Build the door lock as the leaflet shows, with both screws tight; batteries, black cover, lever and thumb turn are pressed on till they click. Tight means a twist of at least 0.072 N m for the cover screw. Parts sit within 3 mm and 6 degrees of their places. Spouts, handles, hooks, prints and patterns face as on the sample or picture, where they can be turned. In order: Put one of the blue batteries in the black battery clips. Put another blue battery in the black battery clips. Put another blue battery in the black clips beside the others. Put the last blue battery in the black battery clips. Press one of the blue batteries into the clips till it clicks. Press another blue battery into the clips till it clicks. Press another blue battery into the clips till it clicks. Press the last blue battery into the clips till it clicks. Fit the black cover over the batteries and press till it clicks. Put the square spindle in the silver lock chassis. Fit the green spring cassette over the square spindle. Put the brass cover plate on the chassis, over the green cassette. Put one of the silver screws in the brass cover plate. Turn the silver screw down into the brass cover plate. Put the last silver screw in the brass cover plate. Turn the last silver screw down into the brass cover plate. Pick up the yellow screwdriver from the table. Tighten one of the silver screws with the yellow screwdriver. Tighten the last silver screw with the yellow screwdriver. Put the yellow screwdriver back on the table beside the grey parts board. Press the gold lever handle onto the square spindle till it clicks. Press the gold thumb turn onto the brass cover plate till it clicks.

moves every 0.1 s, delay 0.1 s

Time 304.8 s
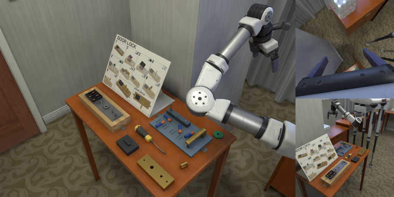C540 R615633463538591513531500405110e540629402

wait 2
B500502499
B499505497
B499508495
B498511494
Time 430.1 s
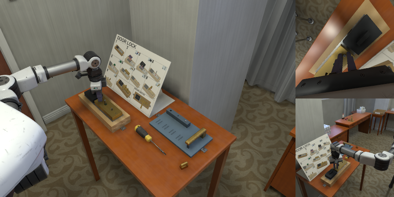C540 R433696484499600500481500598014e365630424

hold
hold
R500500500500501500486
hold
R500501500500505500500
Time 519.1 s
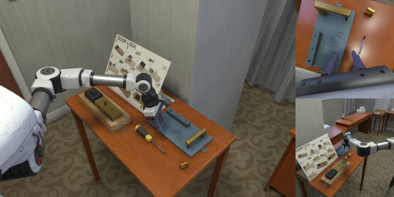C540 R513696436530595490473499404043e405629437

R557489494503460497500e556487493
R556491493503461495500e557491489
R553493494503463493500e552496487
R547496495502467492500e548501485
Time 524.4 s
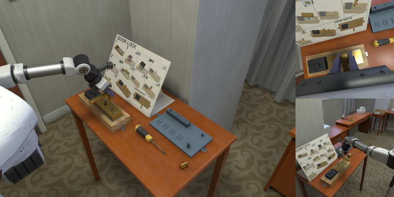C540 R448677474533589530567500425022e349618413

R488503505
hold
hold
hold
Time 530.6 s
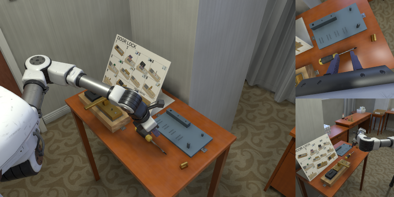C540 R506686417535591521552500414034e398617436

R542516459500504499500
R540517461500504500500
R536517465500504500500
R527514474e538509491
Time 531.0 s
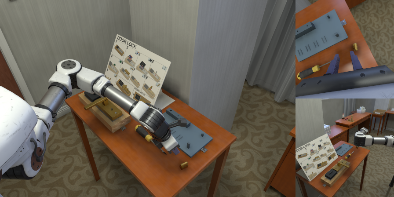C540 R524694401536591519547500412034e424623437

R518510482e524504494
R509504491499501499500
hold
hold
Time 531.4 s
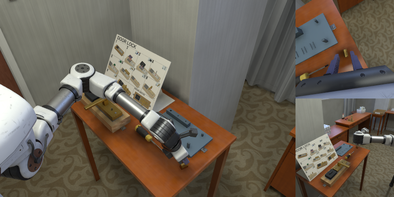C540 R531697394537591518545500411034e436626434

R500500500
hold
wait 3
R503510502
R505520503
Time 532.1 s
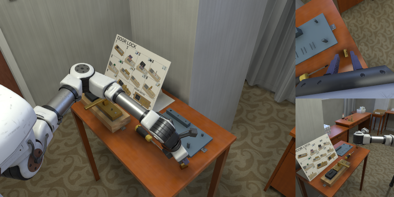C540 R531697394537591518545499411034e436626434

R504525502
R503525501
R501521500
R500515501
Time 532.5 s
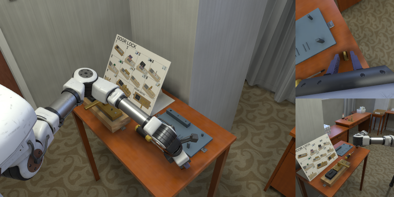C540 R533707395537591518545499411034e437632433

R500508500
hold
hold
hold
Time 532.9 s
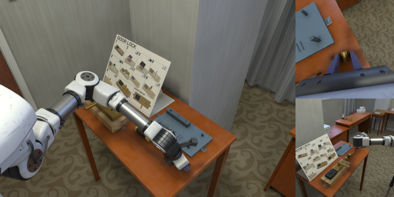C540 R533712395537591518545499411034e438634433

hold
R500500501500500500466
hold
R500500500
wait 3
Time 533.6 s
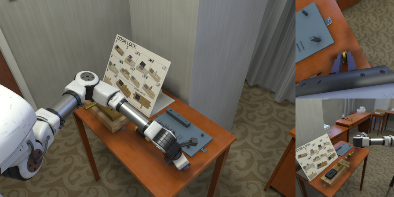C540 R533712395537591518545500411015e438634433

hold
hold
R496492502
R490485505
R476481512500498501500
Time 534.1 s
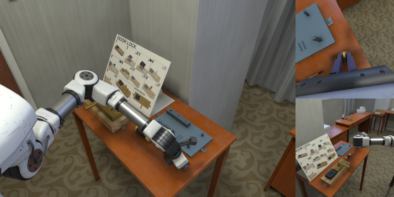C540 R532709396537591518545500411015e437634434

R463481519500497501500
R455482528500496500500
R452483532500496500500e442481507
R452484535500496501500e439478503
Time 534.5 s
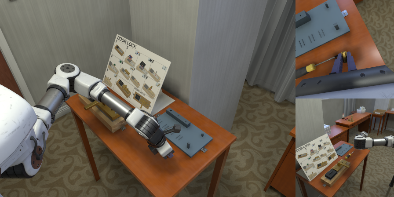C540 R515701405536591520549499413015e420627437

R453485536500496501500
R454486538500495501500
R455488539500495500500
R455489541500496500500
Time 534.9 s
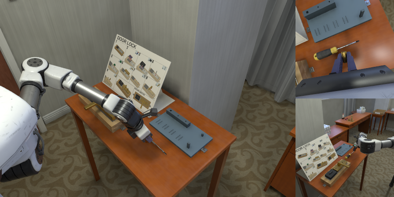C540 R494695421534591522555500416015e393619436

R456489541500496500500
R457490542500495500500
R458492544500495501500
R459493546500496500500
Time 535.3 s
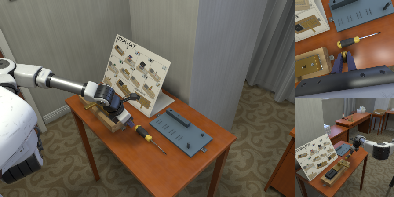C540 R474690438533591524560500420015e369614426

R461494546500496500500e470493479
R465496545501495500500e477495483
R470499543501496500500
R477501534500497500500
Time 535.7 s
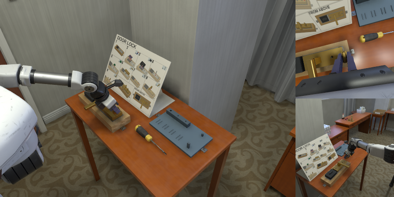C540 R457688457531591527565500424015e355612417

R485501523500498500500
R493500512
hold
hold
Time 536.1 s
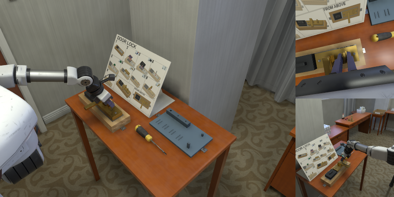C540 R451688466530591527567500426015e352613414

hold
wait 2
R500504500
R500508500
R500510500
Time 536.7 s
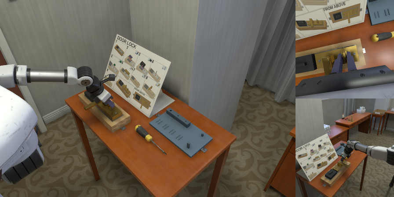C540 R451689466530591527567500425015e352613415

R500509500
hold
R500501500
hold
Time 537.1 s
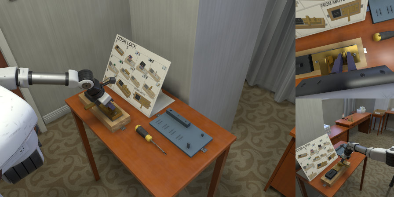C540 R451692466530591527567500425015e352615415

hold
R500503500
R500507501
R501509501
R501508501
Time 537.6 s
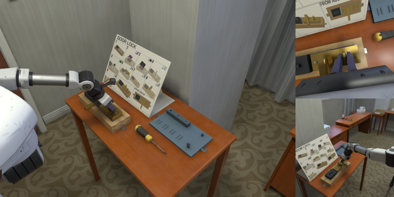C540 R451694466530591527567500425015e353616415

R501512502
R502514502
R502514502
hold
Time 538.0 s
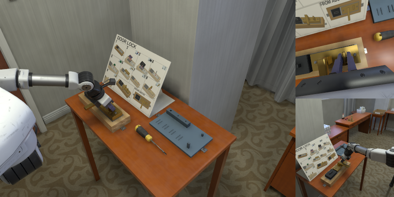C540 R451694466531591528567500426015e352616416

R501511502
R501507502
R500504501
R500501501
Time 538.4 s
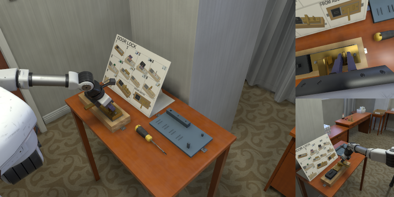C540 R451694466531591528567500426015e352616415

R500500501
hold
hold
R500499501
hold
hold
R500499500500500500512
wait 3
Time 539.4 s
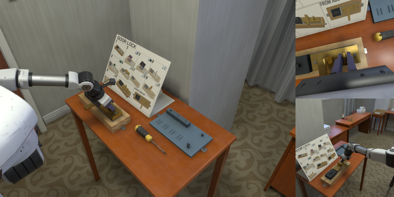C540 R451694466531591528567500426015e352616415

hold
R500500500
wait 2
R500491500
R499481500
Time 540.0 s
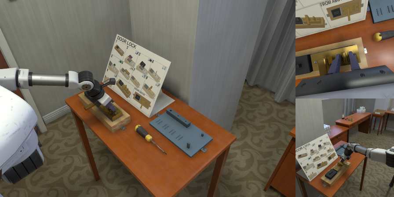C540 R451694466531591528567500426027e352616415

R496473497
R491468492
R482466485
R474466478499500501500
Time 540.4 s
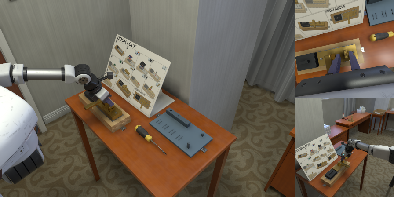C540 R449683464531591528567500426027e350610412

R472468476
R474470477
R479477482
R485484488
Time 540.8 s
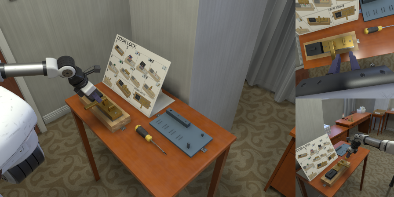C540 R438668454530591528567500426027e340602397

R493492494
R498498498500500500500
hold
hold
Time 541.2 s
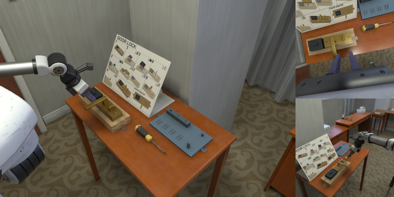C540 R434664451530591528567500426027e337600392

R500500501
hold
hold
hold
hold
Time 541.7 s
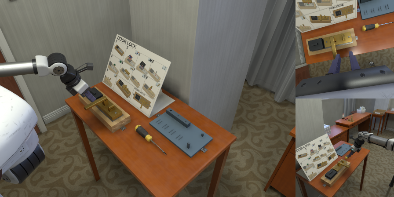C540 R434664451530591528567500426027e337600392

hold
hold
hold
hold
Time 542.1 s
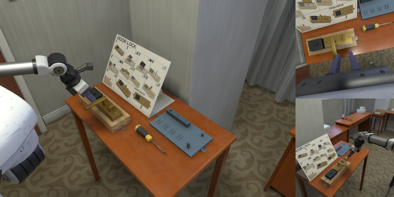C540 R434664451530591528567500426027e337600392

hold
hold
hold
hold
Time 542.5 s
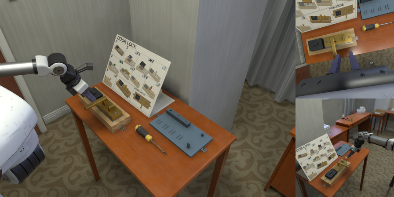C540 R434664451530591528567500426027e337600392

done
